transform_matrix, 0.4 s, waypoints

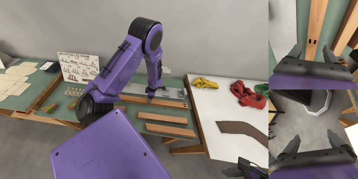R 323 -259 245, -38 3 -93, 87 36 -34, 94. L 435 285 97, -4 0 -100, -74 -67 3, 71. Base. Head 52 54. Camera 95 57 749, 36 46 -81, 79 -62 0
right matrix: -0.326 0.866 -0.379 0.323 0.931 0.364 0.032 -0.259 0.165 -0.342 -0.925 0.245; gripper: 0.094
left matrix: 0.671 -0.740 -0.038 0.435 -0.741 -0.672 0.001 0.285 -0.026 0.028 -0.999 0.097; gripper: 0.071
base: 0.000 0.000 0.000
head: 0.908 0.942

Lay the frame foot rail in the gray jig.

right matrix: -0.300 0.877 -0.376 0.323 0.939 0.340 0.045 -0.264 0.167 -0.339 -0.926 0.244
left matrix: 0.685 -0.729 -0.002 0.435 -0.729 -0.685 -0.001 0.288 -0.001 0.002 -1.000 0.033
